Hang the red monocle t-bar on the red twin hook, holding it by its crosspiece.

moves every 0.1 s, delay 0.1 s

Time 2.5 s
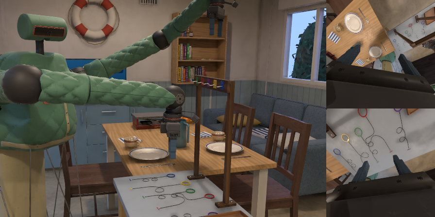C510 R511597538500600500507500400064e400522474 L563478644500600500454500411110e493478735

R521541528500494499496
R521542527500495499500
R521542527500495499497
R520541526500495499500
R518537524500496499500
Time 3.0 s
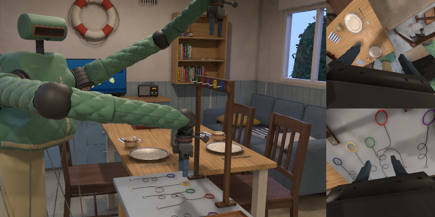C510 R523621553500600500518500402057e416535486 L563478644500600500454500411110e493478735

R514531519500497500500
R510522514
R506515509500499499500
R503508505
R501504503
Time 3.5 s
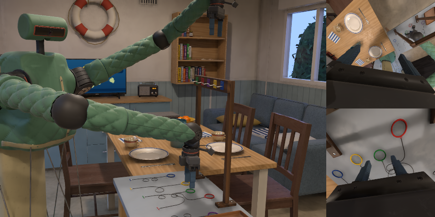C510 R529635561500600500522500403057e425545496 L563478644500600500454500411110e493478734

hold
R500500500
hold
hold
hold
hold
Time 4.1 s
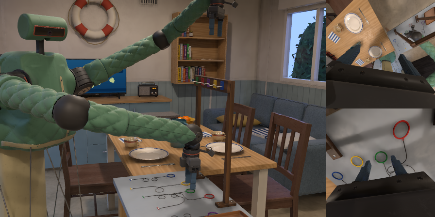C510 R530636562500600500522500403057e426546497 L563478644500600500454500411110e493478734

hold
R498497500
R497497499
R497497499
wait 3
R499499500
R500501500
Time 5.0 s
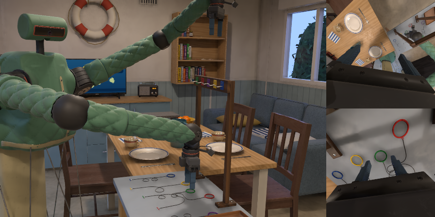C510 R529635562500600500522500403057e426546496 L563478644500600500454500411110e493478734

R500503500
R500504499
R500504499
R499504499
R499504500
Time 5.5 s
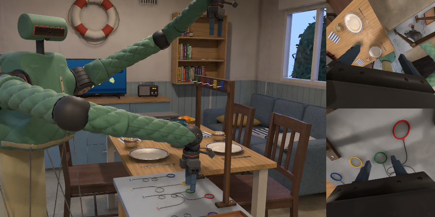C510 R530638562500600500522500403057e426547497 L563478644500600500454500411110e493478734

R499503500
R499503500
R499504499
R498504499
R498503500
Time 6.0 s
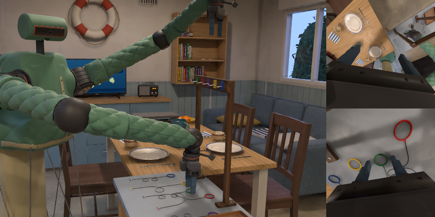C510 R530640562500600500522500403057e426549497 L563478644500600500454500411110e493478734

R499502500
R499502500
R499502499e507504508
R499498500e503506505
hold
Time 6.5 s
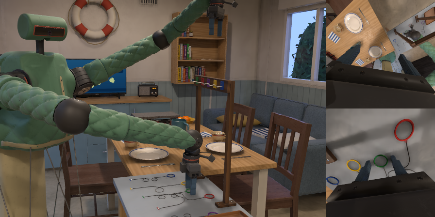C510 R530642562500600500522500403057e427549498 L563478644500600500454500411110e493478734

R499499499
hold
hold
hold
R498498500500500500480
hold
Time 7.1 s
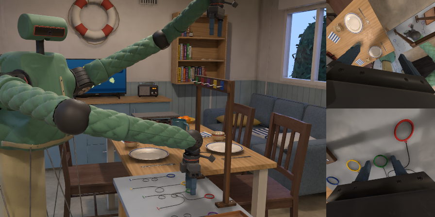C510 R530642562500600500522500403057e426550498 L563478644500600500454500411110e493478734

hold
hold
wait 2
R499499500500500500497
hold
hold
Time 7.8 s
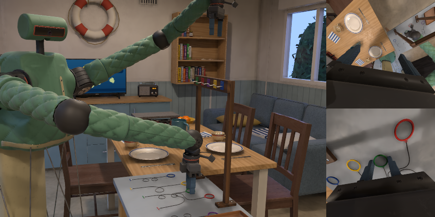C510 R530642562500600500522500403039e426549498 L563478644500600500454500411110e493478734

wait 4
R498494500
R497488499
R497477497
R495468495500501500500
R494460491500502500500
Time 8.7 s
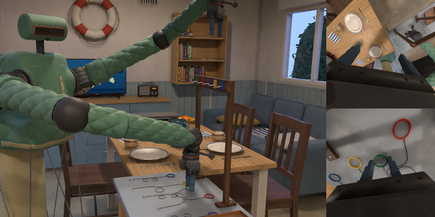C510 R530637561500600500522500403039e426547496 L563478644500600500454500411110e493478734

R494458486500503500500
R495460479500504500500
R497466472500505500500
R501480465500505500500
R505494460500505500500
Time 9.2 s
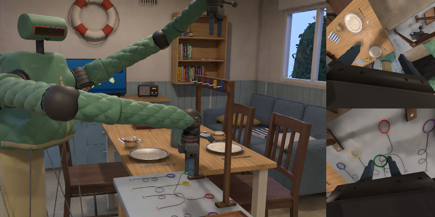C510 R528618552500600500516500401039e419537489 L563478644500600500454500411110e493478735

R508512461500506500500e502511501
R511523466500506500500
R512529473500505500500
R511531478500505500500
R508530485500505499500 L497498500
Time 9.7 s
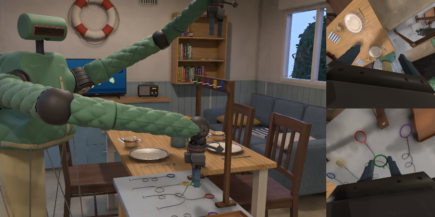C510 R533625533499600500506500400039e418541488 L563478644500600500454500411110e493478735

R505527489500505499500 L497498500
R503523493500504499500
R502518496499504500500
R501512498
R501507499500501499500
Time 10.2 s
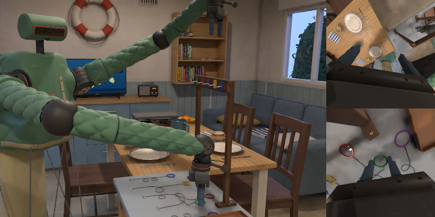C510 R537639528500600500497500400039e420549490 L563478644500600500454500411110e493478735

R500503499
hold
R498499500
hold
R499499500
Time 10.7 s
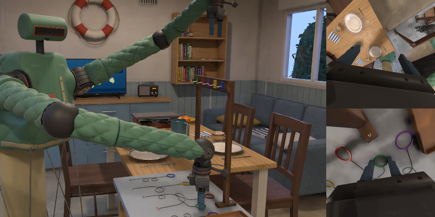C510 R537642528500600500497500400039e420551490 L563478644500600500454500411110e493478735

hold
R499498500500500500513
hold
hold
hold
hold
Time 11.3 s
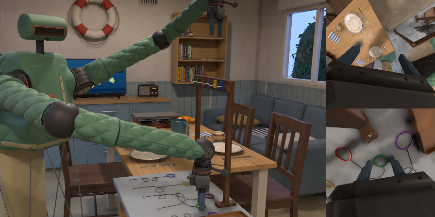C510 R537642528500600500497500400052e420551491 L563478644500600500454500411110e493478735

R498494500
R495488499500499500500
R486482498500497500500
R476480496500494500500
R464483495500492500500
R456488494500491500496e475493478
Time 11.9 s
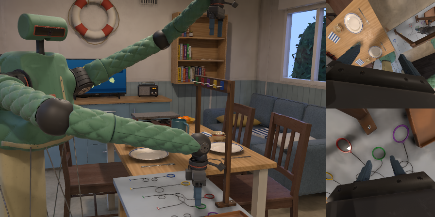C510 R532636527500600500501500400052e415547486 L563478644500600500454500411110e493478735

R452494493500490500500e471494477 L498498499
R452499494501489501492
R455503495501489501500
R461506495500489501488
R469506496500490500500
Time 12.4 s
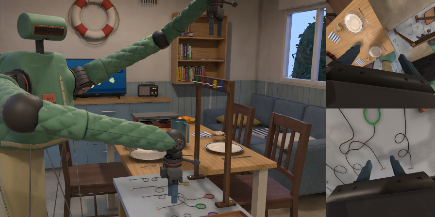C510 R508633524500600500520500402052e397543472 L563478644500600500454500411110e493478735

R478505497500491500500
R485504498500492501500
R491502499500495501500 L498498500
R495501499500497500500
R497500500500499500497
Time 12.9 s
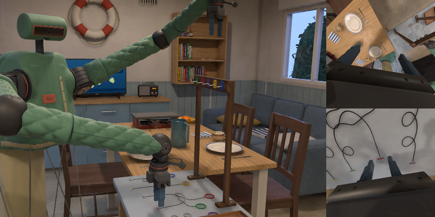C510 R498636522500600500535500406040e390543467 L563478644500600500454500411110e493478735

R498499500501500500497
hold
hold
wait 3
R499500500
R498502500
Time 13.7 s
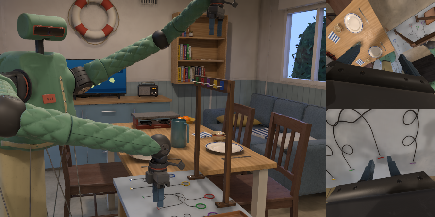C510 R497637522500600500536500407037e389544467 L563478644500600500454500411110e493478735

R498504499500499500500
R499504499
R499504500
R499504500
R499504500500499500500
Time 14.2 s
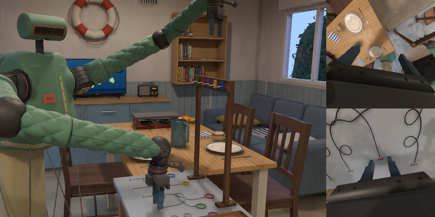C510 R497639522500600500537500407037e389545467 L563478644500600500454500411110e493478735

R499504500
R499503500
R499502499
R499502499
R498503500
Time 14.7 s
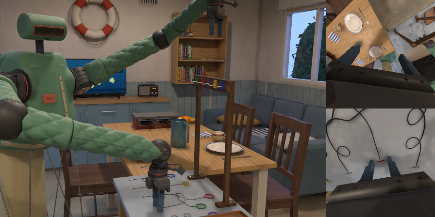C510 R497642522500600500537501407037e390546467 L563478644500600500454500411110e493478735

R499499500
hold
hold
hold
hold
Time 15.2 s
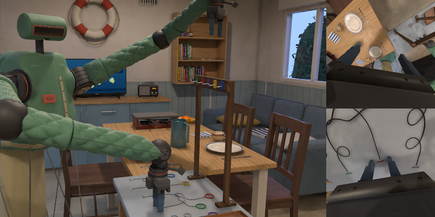C510 R497642522500600500537500407037e390546467 L563478644500600500454500411110e493478735

hold
R498499499500500500473
hold
hold
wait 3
R498494501
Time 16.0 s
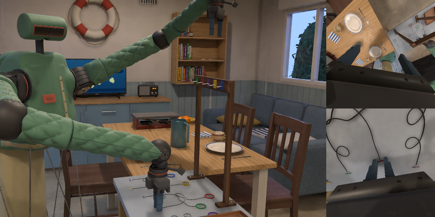C510 R497642522500600500537500407019e390546467 L563478644500600500454500411110e493478735

R498489502500501500500
R499480502
R499471503
R500462505500501500500
R501456507
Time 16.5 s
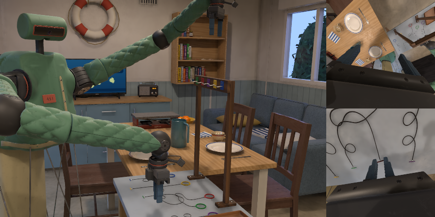C510 R497632523500600500536500407019e389543467 L563478644500600500454500411110e493478735

R504450508500501500500e509480505
R507451510500501500500e512479507
R510450512500501500500e515482509
R513451514500501500500e519482512
R516453515500502500500e521482514
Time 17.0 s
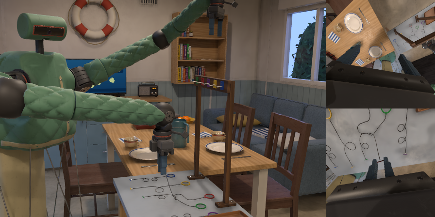C510 R501607529500600500534500406019e391531468 L563478644500600500454500411110e493478735

R517454515e522485515
R520454516500501500500e524485517
R521456516e525484519
R522456516500501500500e528484522
R523456515e526485522
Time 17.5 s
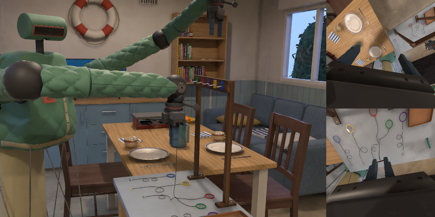C510 R512583538500600500532500405019e400520475 L563478644500600500454500411110e493478735

R522454514500501499500e526484523
R520454512500502499500e523484522
R515452509e520482521
R511449507
R505449506
